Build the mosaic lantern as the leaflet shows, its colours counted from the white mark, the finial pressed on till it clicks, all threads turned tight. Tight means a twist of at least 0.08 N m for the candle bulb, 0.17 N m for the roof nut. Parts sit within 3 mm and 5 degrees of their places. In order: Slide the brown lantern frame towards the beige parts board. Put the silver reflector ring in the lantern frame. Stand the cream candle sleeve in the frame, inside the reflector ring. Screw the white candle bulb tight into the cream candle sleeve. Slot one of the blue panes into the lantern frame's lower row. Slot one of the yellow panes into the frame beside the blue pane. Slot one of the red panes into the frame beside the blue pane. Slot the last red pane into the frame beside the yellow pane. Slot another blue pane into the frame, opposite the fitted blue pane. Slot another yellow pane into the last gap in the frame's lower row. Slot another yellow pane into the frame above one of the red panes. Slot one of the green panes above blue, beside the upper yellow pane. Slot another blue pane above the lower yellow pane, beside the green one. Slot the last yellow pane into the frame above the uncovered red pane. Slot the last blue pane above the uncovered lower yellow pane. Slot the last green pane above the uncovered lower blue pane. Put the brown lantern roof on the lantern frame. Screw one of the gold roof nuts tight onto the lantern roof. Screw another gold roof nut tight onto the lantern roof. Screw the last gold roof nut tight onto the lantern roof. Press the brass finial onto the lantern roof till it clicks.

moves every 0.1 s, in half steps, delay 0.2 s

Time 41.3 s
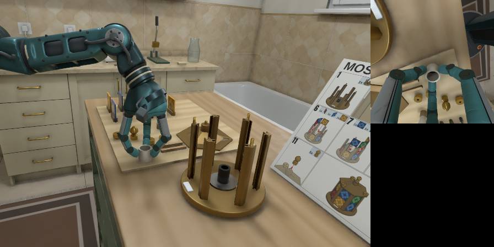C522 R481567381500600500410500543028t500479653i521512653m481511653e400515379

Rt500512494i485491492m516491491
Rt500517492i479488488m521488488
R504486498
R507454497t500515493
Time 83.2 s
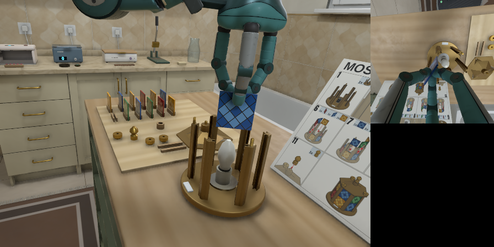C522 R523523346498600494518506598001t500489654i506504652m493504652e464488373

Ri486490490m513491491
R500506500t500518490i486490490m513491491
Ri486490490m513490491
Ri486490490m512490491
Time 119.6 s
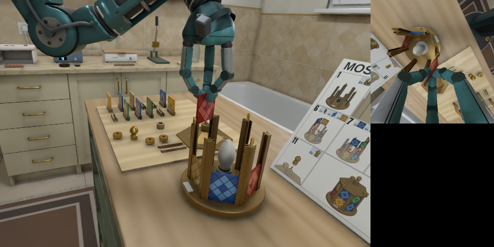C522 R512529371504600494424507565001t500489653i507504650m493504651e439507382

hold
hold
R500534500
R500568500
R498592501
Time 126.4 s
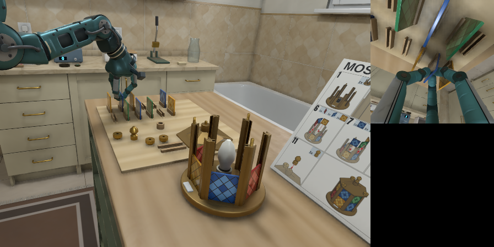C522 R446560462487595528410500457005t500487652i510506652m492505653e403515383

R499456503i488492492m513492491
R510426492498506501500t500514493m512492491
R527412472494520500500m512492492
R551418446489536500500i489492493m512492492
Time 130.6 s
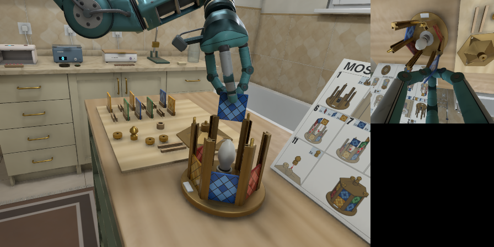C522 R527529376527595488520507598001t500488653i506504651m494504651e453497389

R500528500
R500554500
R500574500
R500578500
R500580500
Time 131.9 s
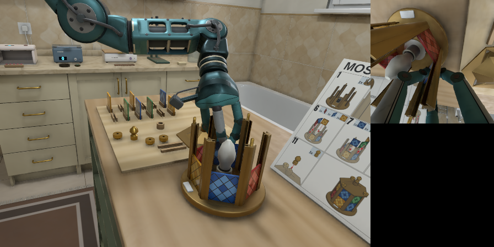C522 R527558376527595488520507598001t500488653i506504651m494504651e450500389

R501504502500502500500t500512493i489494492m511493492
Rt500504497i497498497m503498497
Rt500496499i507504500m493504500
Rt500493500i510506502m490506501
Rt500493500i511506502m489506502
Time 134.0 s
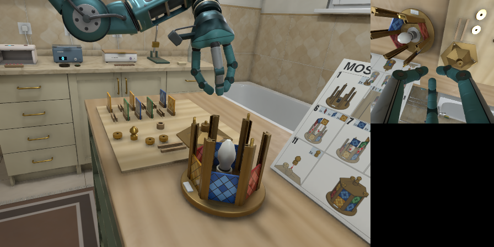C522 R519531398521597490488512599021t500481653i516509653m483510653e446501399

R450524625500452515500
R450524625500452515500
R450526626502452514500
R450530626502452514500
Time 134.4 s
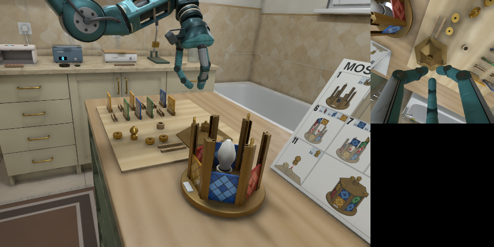C522 R508535424513599494454511588021t500481653i516509653m483510653e440501408

R451534624503452514500
R455544611505456513500
R463562593505464511500
R475574564505476507500
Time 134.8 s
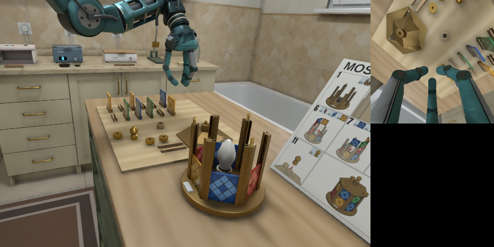C522 R498541450504600498426505567021t500481653i516509653m483510653e437498418

R489574531
R499562507503498501500
R502542499
R502524499
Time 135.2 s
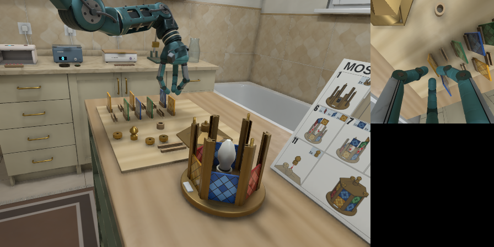C522 R493556461500600499417500556021t500481653i516509653m483510653e436496421

hold
hold
hold
hold
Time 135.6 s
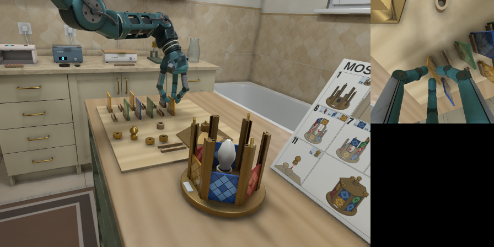C522 R493560461500600500417500556021t500481653i516509653m483510653e436496421

hold
Rt500505500i495497500m505497500
hold
Rt500505500i495497500m505497500
Rt500505500i495497500m505497500
Rt500505500i495497500m505497500
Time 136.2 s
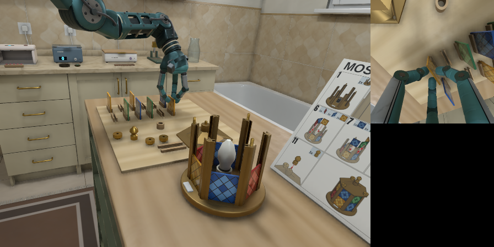C522 R493560461500600500417500556013t500485653i513507653m487507653e436496421

Rt500506500i497498500m505497500
Rt500500499i499500499m506497499
Rt500503498i494496496m505497497
Rt500507495i487492492m510495493
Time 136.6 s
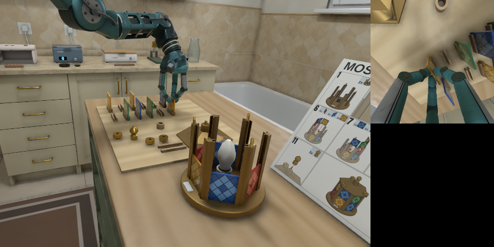C522 R493559461500600500417500556005t500490653i511506654m491505654e436496421

Rt500513494i481489489m515491489
R500488500t500513493i480489488m516491489
R500460500
R508434488t500511494
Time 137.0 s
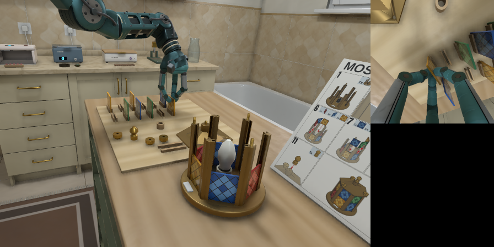C522 R493559461500600500417500556001t500492651i510506653m494504652e436496421

R519418466
R532420437498502501500
R545432410499504503500
R555448393499504503500
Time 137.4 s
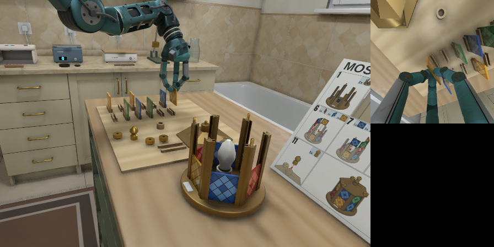C522 R495545457500600500417500556001t500493651i510506653m494504652e437498417

R559458385499504503500
R560460382497504503500
R560462382
R560462382498504501500
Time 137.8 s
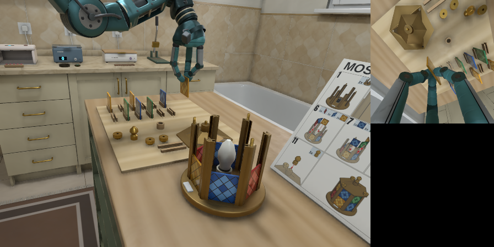C522 R506534435498600500419499559001t500493651i510506653m494504652e443499408

R560464382498504501500
R562464382499504503500
R562464382499504503500
R561466380498504501500
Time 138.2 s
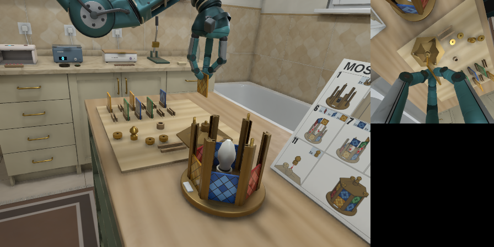C522 R518526410497600499421498561001t500493651i510506653m494504652e452496398

R559468381498504501500
R560472382498504501500
R560476382498504501500
R551498397498504501500
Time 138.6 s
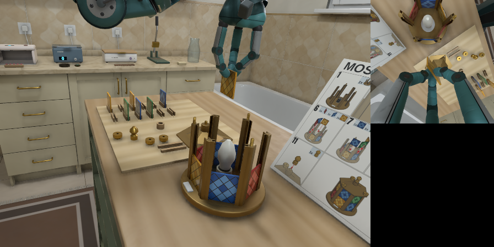C522 R531518385495600499423497563001t500493651i510506653m494504652e463489387

R538528424
R523546456
R510546483
R502536499
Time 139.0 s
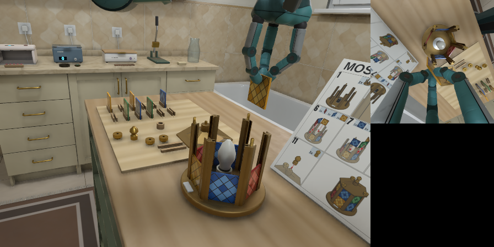C522 R540520366493600499424496565001t500493651i510506653m494504652e468484379

R499522503
R499510503
hold
R500504500500502500500
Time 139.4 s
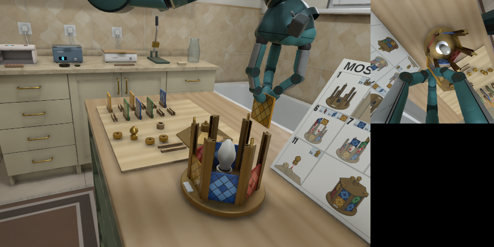C522 R541525365494600498424496565001t500493651i510506653m494504652e467485378

hold
R501502502
hold
hold
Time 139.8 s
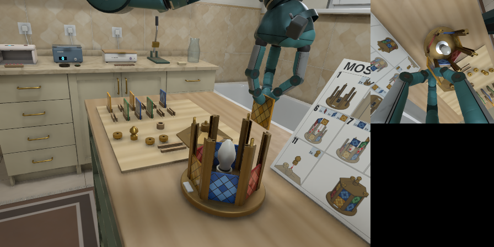C522 R541526365494600498424496565001t500493651i510506653m494504652e467485379

hold
R501502502496500502500
R500504504495500504500
R500508504
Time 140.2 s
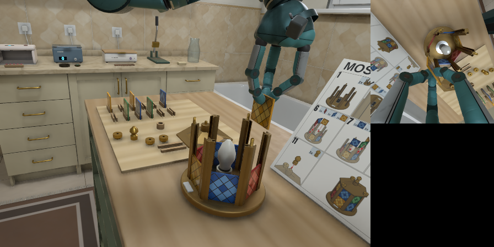C522 R541526365493600497424497565001t500493651i510506653m494504652e467485379

R500512500
R500516500
R499516498
R500512500
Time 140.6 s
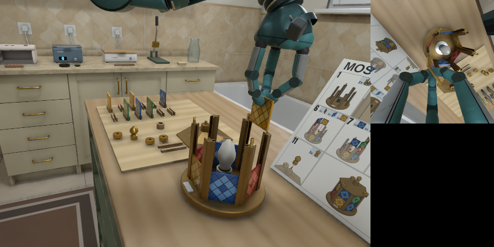C522 R541528366492600496425496566001t500493651i510506653m494504652e467485379

R500506500
hold
hold
hold
R500530500
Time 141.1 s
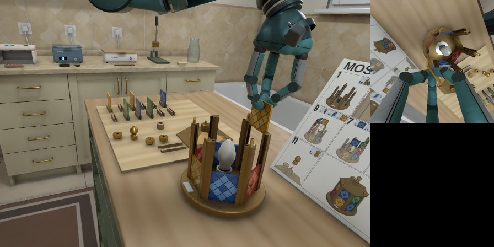C522 R541529366492600496425496566001t500493651i510506653m494504652e467485379

R500560500
R498582501
R500584500
R500584500
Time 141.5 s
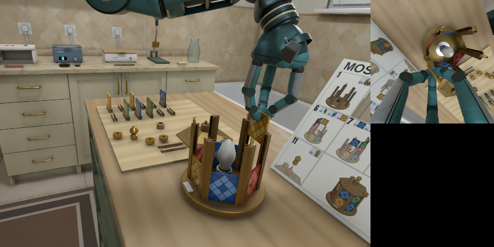C522 R540539366492600496425496565001t500493651i510506653m494504652e466486379

R502578499
R502560499
R500544500
R502528499
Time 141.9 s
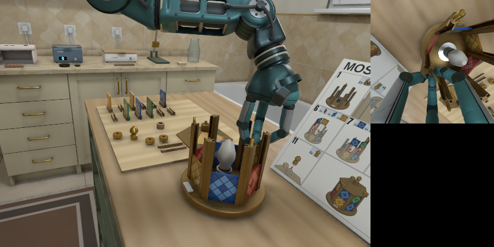C522 R540554365491600496425496565001t500493651i510506653m494504652e467485379

R503520501
hold
hold
hold
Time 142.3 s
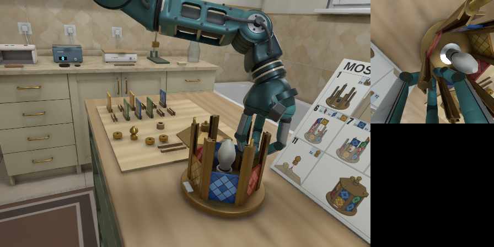C522 R540558366492600496425496565001t500493651i510506653m494504652e468484379

R500504500
hold
Rt500505497i487492492m509495494
Rt500496500i498499497m498501499
Rt500489501i505503499m491505500
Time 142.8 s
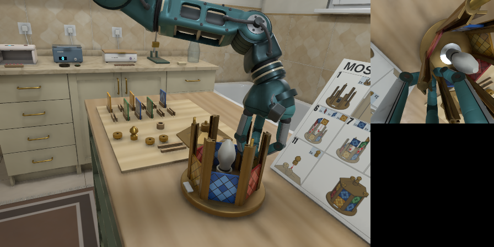C522 R540558366492600496424497565001t500493651i510506653m494504652e468484379

Rt500488501i506504499m489506501
Rt500489502i506504500m489506502
Rt500496500i504502500m495503501
Rt500500501i501501500m499501500
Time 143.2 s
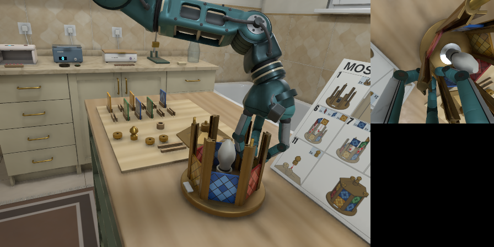C522 R540558366492600496424496565020t500481652i516509652m484509652e468484379

R502498499t500502500
R502480499
R502456499
R503432501
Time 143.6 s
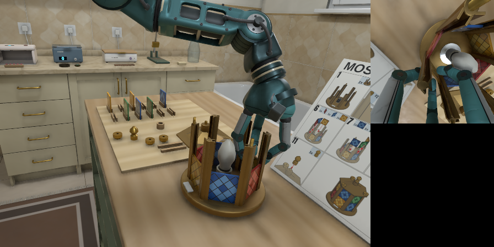C522 R540556365492600496425496566022t500481653i517510652m483510652e467485379

R501418502
R499408503
R494406507501498502500
R477422529501490502500
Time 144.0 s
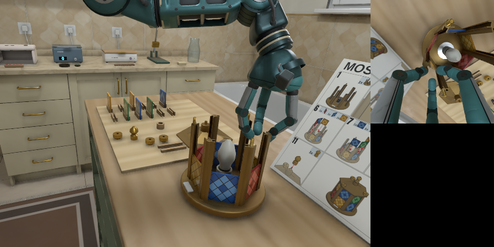C522 R540540366493600496424497565022t500481653i517510652m483510652e465487380

R454448556503482501500
R431478580503474501500
R420498594502470499500
R413512603504466500500
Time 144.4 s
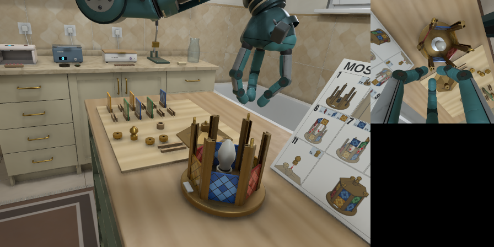C522 R532527375493600496418496557022t500481653i517510652m483510652e459493383

R411518606504464500500
R410522606504464500500
R410522608503464501500
R409522609503464501500
